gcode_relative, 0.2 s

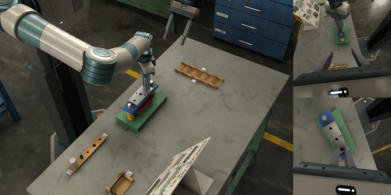R 454 51 125, 0 0 -100, -79 62 0, 18. L 465 282 239, -2 -64 -77, -100 4 0, 79. Base. Camera 1090 -808 1214, -40 54 -74, 84 55 -6

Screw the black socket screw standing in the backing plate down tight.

T1 G91 G1 X0.3 Y0.2 Z0.1 A0.0 B0.0 C2.7 S18.5
